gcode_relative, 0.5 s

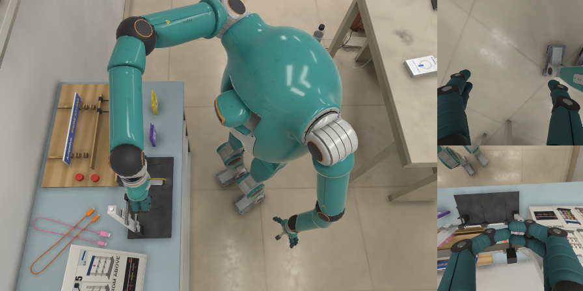R 496 87 1056, 7 8 -99, 50 86 11, 0, tips 0 -8 129, 12 6 130, -12 6 130. L 31 364 351, 0 0 -100, 2 -100 0, 126, tips 0 75 145, 12 -74 147, -12 -74 147. Base. Camera 452 364 1916, -23 -33 -92, -85 53 3

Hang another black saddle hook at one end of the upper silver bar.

T1 G91 G1 X1.1 Y0.8 Z-10.5 A0.1 B0.5 C0.0 S0.0
